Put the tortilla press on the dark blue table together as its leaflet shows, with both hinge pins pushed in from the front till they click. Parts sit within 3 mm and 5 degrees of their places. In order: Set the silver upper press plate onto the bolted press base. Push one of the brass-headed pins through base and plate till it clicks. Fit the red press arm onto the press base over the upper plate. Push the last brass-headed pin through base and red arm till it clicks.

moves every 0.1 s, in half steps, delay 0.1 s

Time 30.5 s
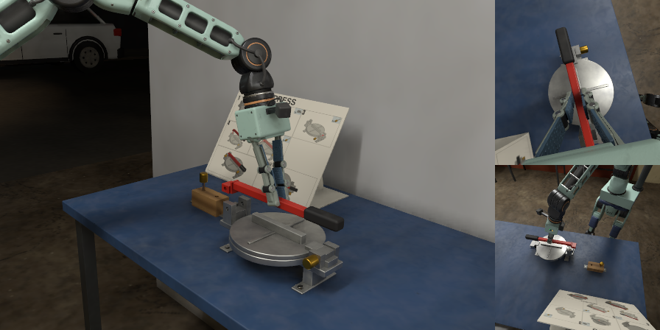C518 R519589475524595480429504430017e422491472

R519508469514500488500
R515508478510502490500
R510510488504502494500
R502508496
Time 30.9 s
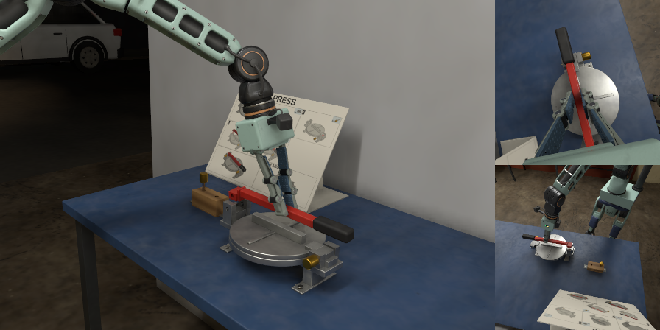C518 R522592470530594487429514431017e422490467

R498506496
R498502496
R496502498
R498506500496500504500
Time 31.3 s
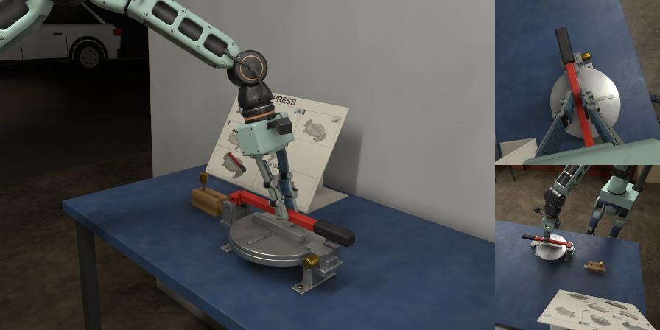C518 R522593470530594487428514432017e422490467

R500510502492498508500
R502516504488498510500
R502518506486498510500
R500516508490498508500
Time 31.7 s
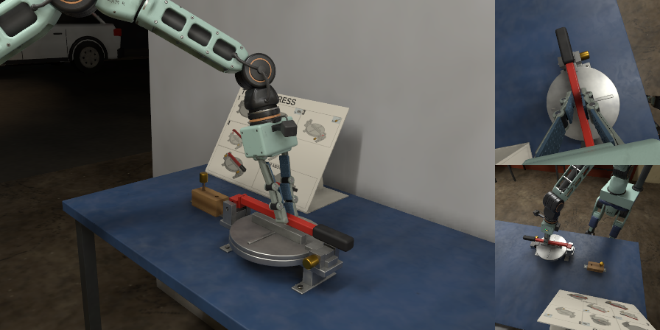C518 R522596470523595480428503431017e426496470

R498510506496498504500
R498506502
R498504502
hold
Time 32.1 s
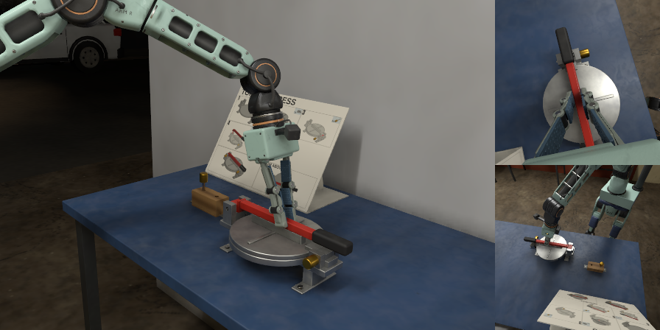C518 R522598471522595479428501430017e427498471

hold
R500504502500500502510
hold
R500502502
hold
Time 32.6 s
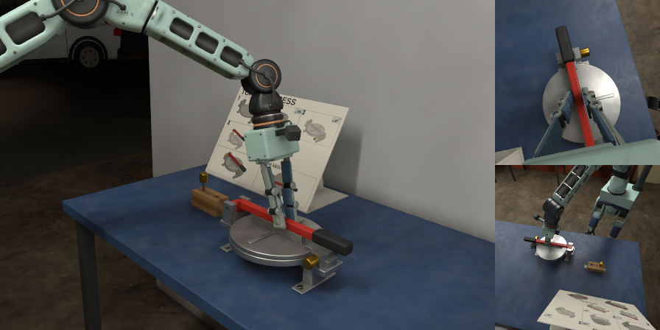C518 R522598471521595479428500430027e428499471

hold
R498498500
R498490502
R494478504500498500513
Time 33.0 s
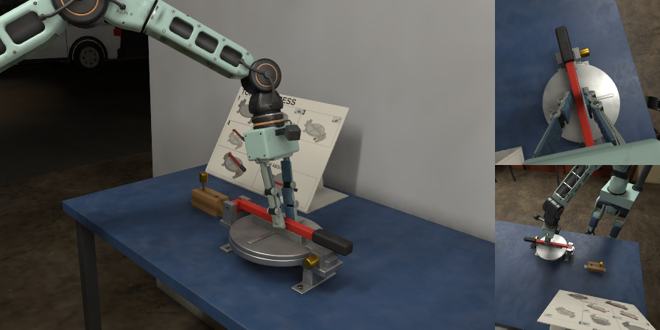C518 R522598471521595479428500430027e427498471

R488458512500494498500
R479442527500488498500e470456497
R454444555498474500500e452440501
R432460582498458500500
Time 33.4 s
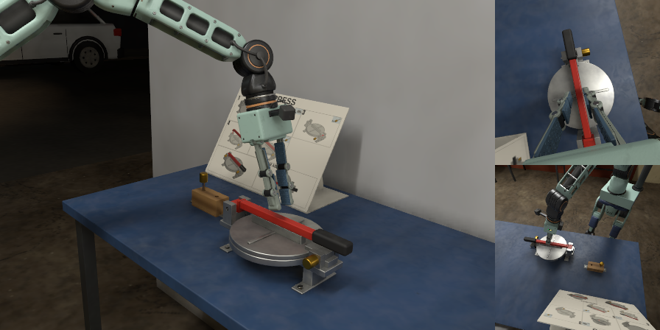C518 R514586481525595482440500420027e420489471

R423474600498452498500
R421484602498454498500
R421492602498456498500
R421496600500456498500
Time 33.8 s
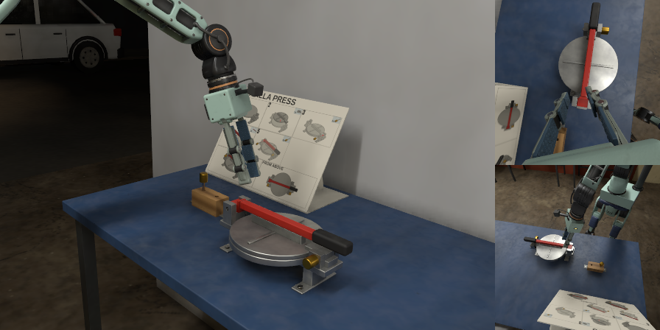C518 R499583500532594489468500405040e406477475

R421500604500454500500
R423504602500456500500
R425510604500456498500
R425514604500454498500
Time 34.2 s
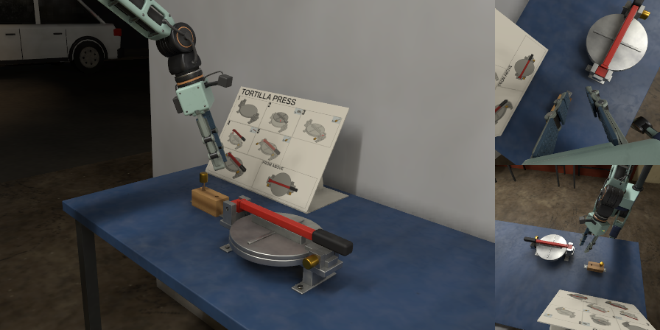C518 R482584523536593501502500400040e397472478

R433522600500452498500
R447530588502454498500
R468530561502466500500
R487524532502480500500
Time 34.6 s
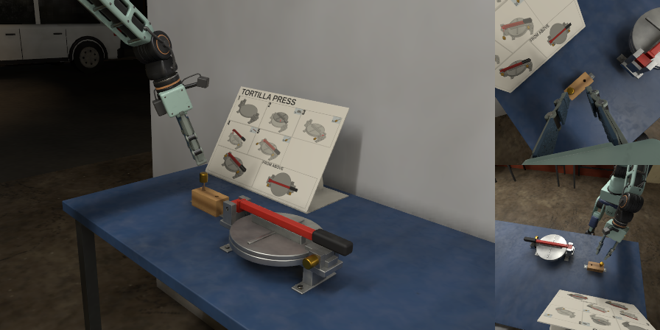C518 R470589542535593512534499406040e396473482

R498514512502490500500
hold
hold
hold
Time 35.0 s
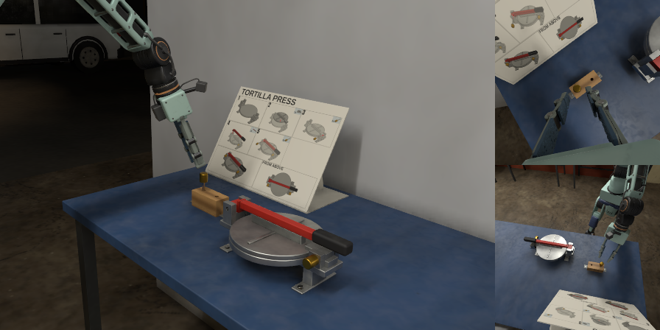C518 R469591543535593514538500407040e397474482

hold
R506512502
R510526506500500500494
R516542508
R518546507
